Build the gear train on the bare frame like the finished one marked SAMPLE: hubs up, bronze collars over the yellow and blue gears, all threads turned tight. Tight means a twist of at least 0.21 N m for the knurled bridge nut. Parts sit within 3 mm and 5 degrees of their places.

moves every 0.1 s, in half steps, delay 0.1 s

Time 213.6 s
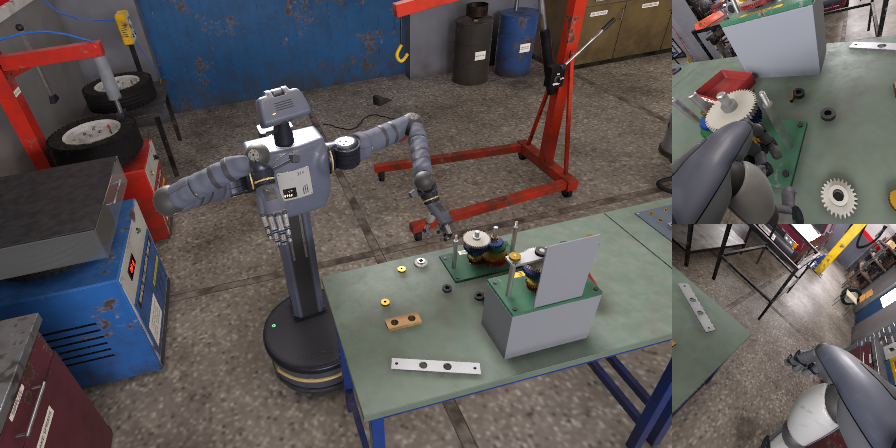C536 R437702524500600500534500406096t515488623i521606624m504606625r487607622l472604602e353683543 L560782595477594476425498566021t517479607i517428608m506457574r490460566l479460559e552713701

L446568476488514511500
L455562478493510505500
L471544485
L486528492498500500500
L496514499
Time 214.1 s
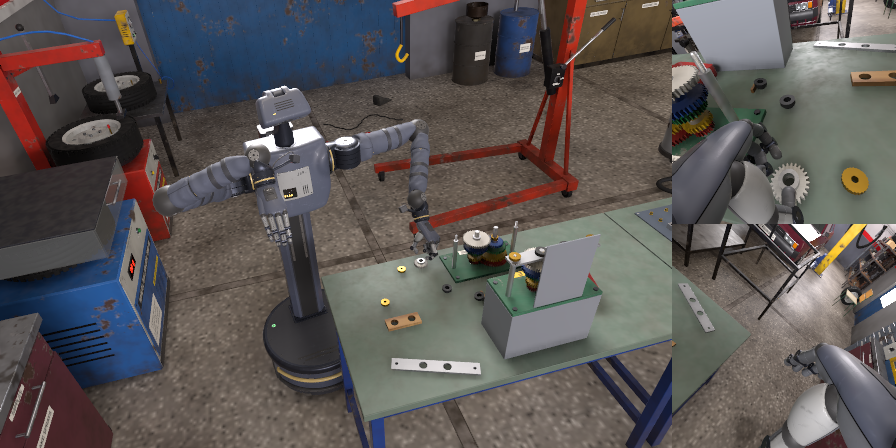C536 R437702524500600500534500406096t515488623i521606624m504606625r487607622l472604602e353683543 L548797590468590471431500573021t517479607i517428608m506457574r490460566l479461560e557716693

hold
L500500500
hold
hold
L502506500
L502514500
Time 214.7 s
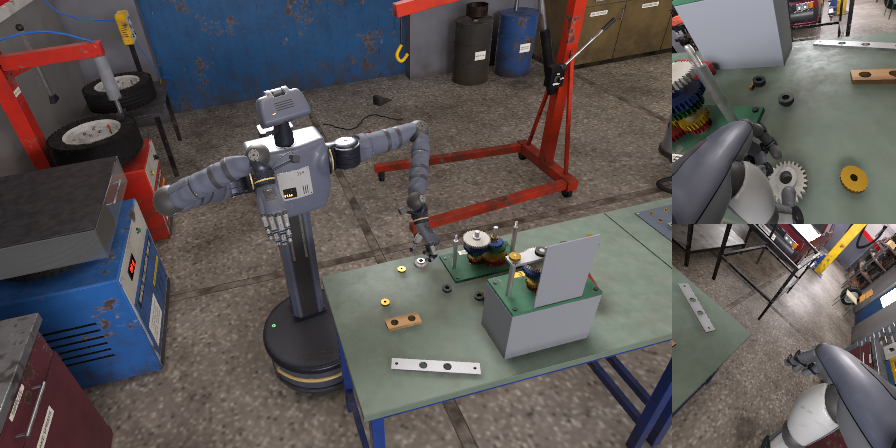C536 R437702524500600500534500406096t515488623i521606624m504606625r487607622l472604602e353683543 L548798589468590470431500572021t517479607i517428608m506457574r490460566l479461560e558717692

L502520500e509496484
L502522502e509494484
L500518500e508498486
L500512500e504500491
L500506500
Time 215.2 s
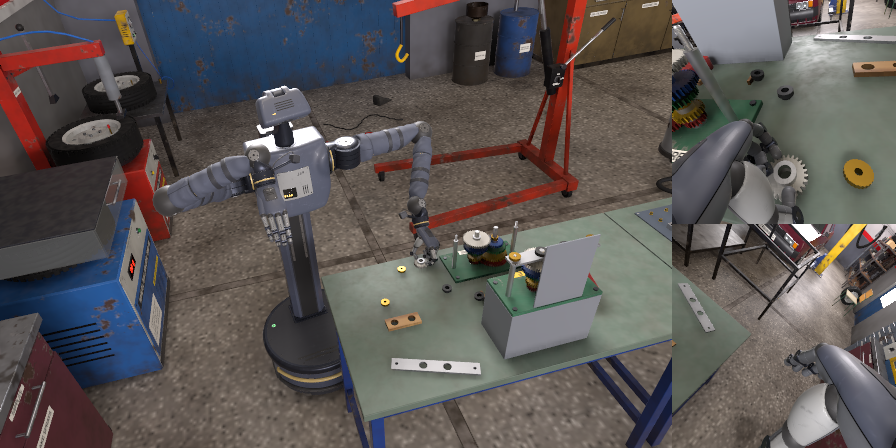C536 R437702524500600500534500406096t515488623i521606624m504606625r487607622l472604602e353683543 L548803589468590470431500572021t517479607i517428608m506457574r490460566l479461560e559716688

L500504502500500500500
hold
L500504500
Lt499499500
Lt500496500i500504500
Lt500488500i501512500
hold
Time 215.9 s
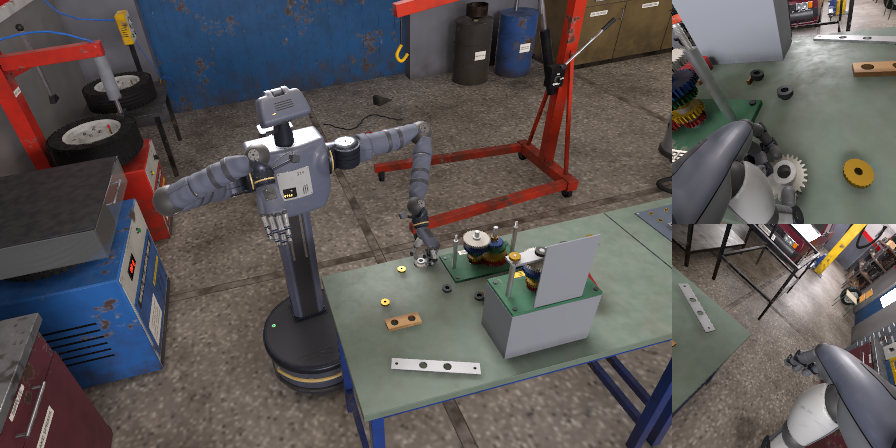C536 R437702524500600500534500406096t515488623i521606624m504606625r487607622l472604602e353683543 L548803589468590470431500573020t517478606i517428607m506457574r490460566l479461560e560716688

Lt500491500i501505500
Lt499502499i500501499
Lt500499498i501505497m500500498r500499498l500500498
Lt500496497i502509495m500500497r500500497
Lt500494497m500500497l501500497
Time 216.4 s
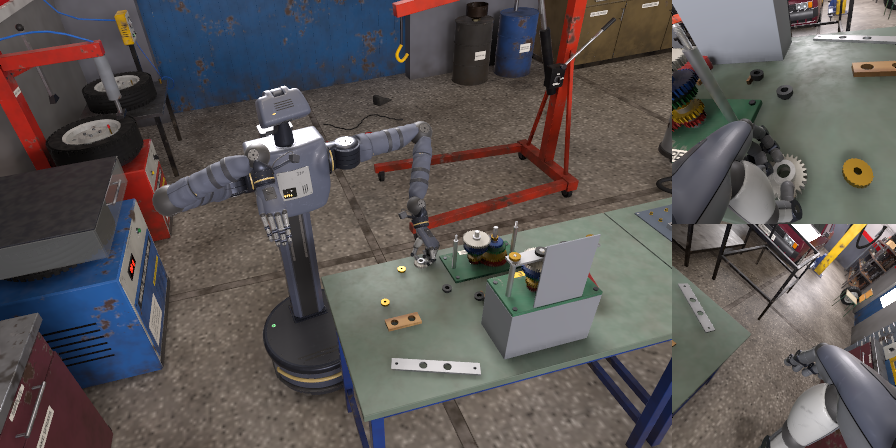C536 R437702524500600500534500406096t515488623i521606624m504606625r487607622l472604602e353683543 L548803589468590470431500573013t518474606i517435608m506457573r490460566l479461559e560716687

Lt500492498i502510497m500500497r500500497
Lm500500497r500500497l501499497
Lm500500497r500500497
Lt499492497i501510496m500500497r500500497l500500498
Lm500500497r500500497l500500498
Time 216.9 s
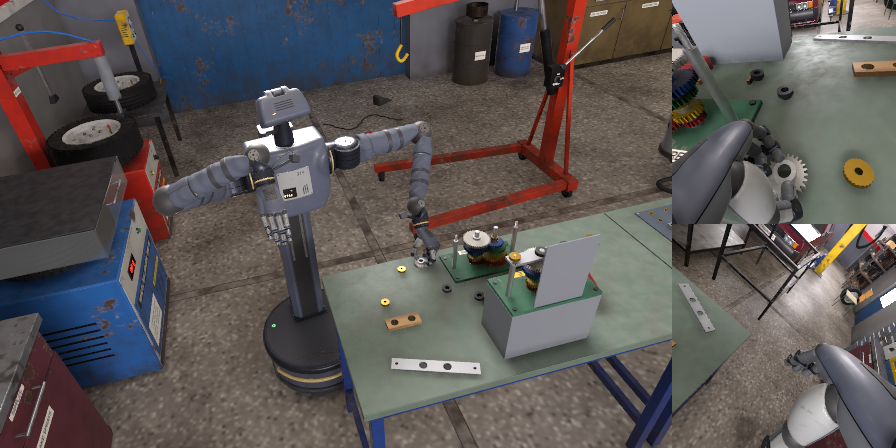C536 R437702524500600500534500406096t515488623i521606624m504606625r487607622l472604602e353683543 L548803589468590470431500572012t518473606i518435608m506456568r490460561l479460555e560716687

hold
Lm500500497r500499498l500499498
hold
hold
Lm500499499r499499498l500499499
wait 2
L500496502m500499499r500498499l500499499
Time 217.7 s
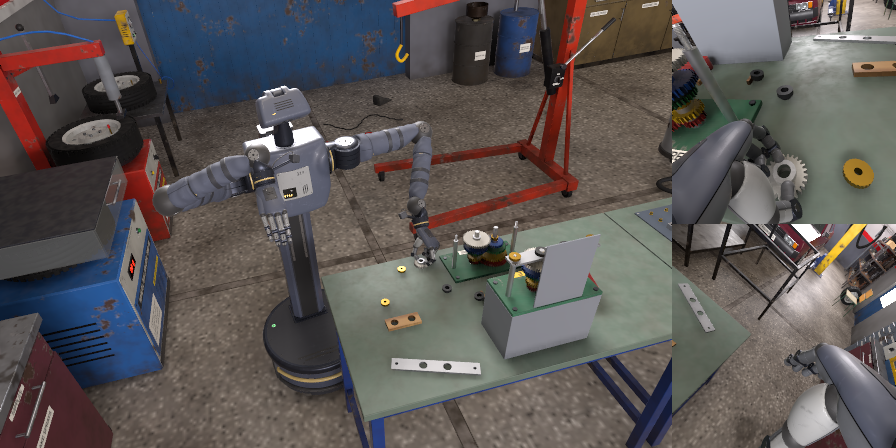C536 R437702524500600500534500406096t515488623i521606624m504606625r487607622l472604602e353683543 L548803589468590470431500573012t518473607i518435608m507456563r490459557l479459552e560716688

L502486502
L509466504t500494497i501509496
L518448511t501497498i501506497
L534432518500494500500
L550424525500490500500t500496498i501507497
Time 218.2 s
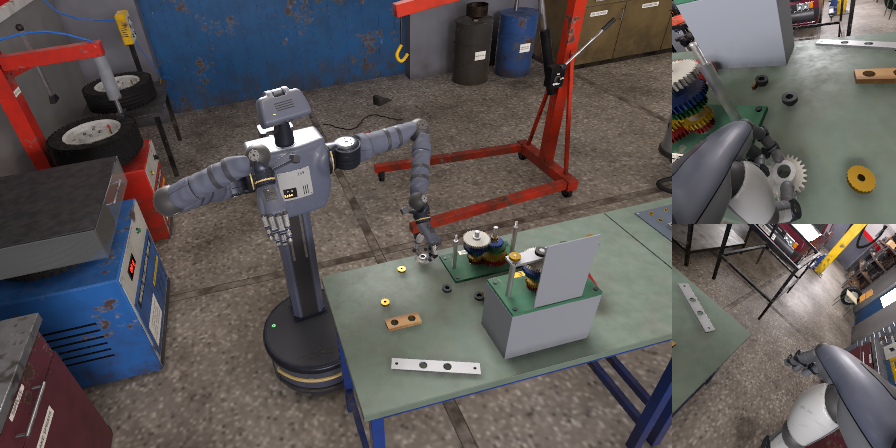C536 R438702524500600500534500406096t515488623i521606624m504606625r487607622l472604602e353683543 L550797591468590470431500572013t517473607i517435608m506455562r490457556l478458551e557714692

L563424529500486500500t500495497i501508496
L570430527500484500500t500494497
L578434522500482500500t500493497i502510496
L583438517500480500500t500492496i502511495e485484517
L585444510498480500500e493496507
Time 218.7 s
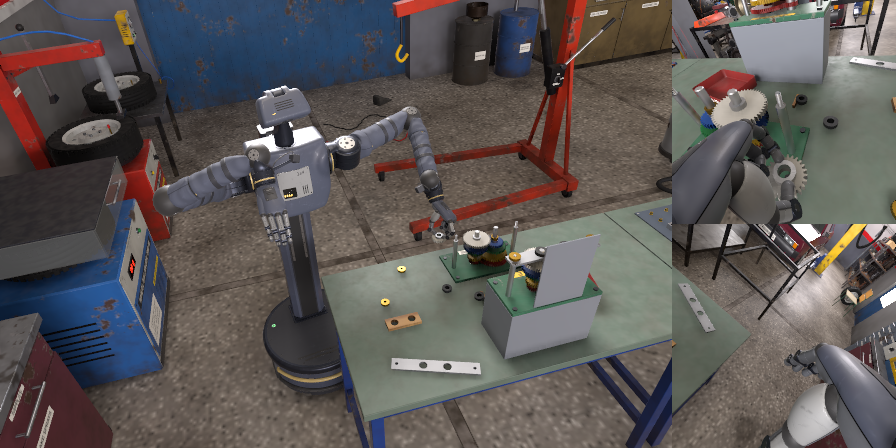C536 R437702524500600500534500406096t515488623i521606624m504606625r487607622l472604602e353683543 L568778597473590466422500562013t518473607i517435608m506455562r490457556l478458551e550706703

L589448505498480500500e502502498
L593450496500480500500
L593454486500480500500
L591460476500482500500
L590466468500484500500
